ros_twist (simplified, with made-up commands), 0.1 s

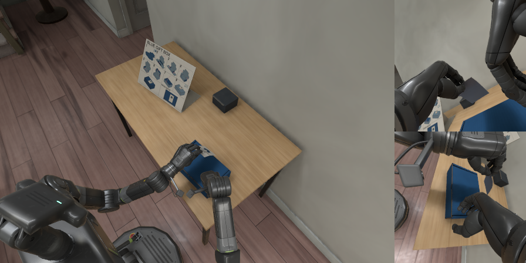R 484 -86 136, -8 -13 -99, 47 87 -15, 39, tips 15 20 124, 21 74 125, 4 74 125, -13 74 122, -27 77 109. L 562 46 205, 87 2 -50, -50 3 -87, 0, tips 15 -42 123, 21 -53 125, 4 -52 125, -12 -48 121, -27 -50 110. Base. Camera 224 -311 1091, 38 41 -83, 72 -69 -1

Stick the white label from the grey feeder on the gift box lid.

right_twist: {linear: {x: 0.236, y: 0.054, z: -0.001}, angular: {x: -0.03, y: -0.02, z: -0.18}}
right_gripper: {position: 0.040}
right_thumb: {thumb_x: 0.000, thumb_y: 0.000, thumb_z: 0.000}
right_index: {index_x: 0.000, index_y: 0.000, index_z: 0.000}
right_middle: {middle_x: 0.000, middle_y: 0.000, middle_z: 0.000}
right_ring: {ring_x: 0.000, ring_y: 0.000, ring_z: 0.000}
right_little: {little_x: 0.000, little_y: 0.000, little_z: 0.000}
left_twist: {linear: {x: -0.043, y: -0.005, z: -0.121}, angular: {x: 0.00, y: 0.00, z: -0.03}}
left_gripper: {position: 0.000}
left_thumb: {thumb_x: 0.000, thumb_y: 0.000, thumb_z: 0.000}
left_index: {index_x: 0.000, index_y: 0.000, index_z: 0.000}
left_middle: {middle_x: 0.000, middle_y: 0.000, middle_z: 0.000}
left_ring: {ring_x: 0.000, ring_y: 0.000, ring_z: 0.000}
left_little: {little_x: 0.000, little_y: 0.000, little_z: 0.000}
cmd_vel: {linear: {x: 0.000, y: 0.000}, angular: {z: 0.00}}
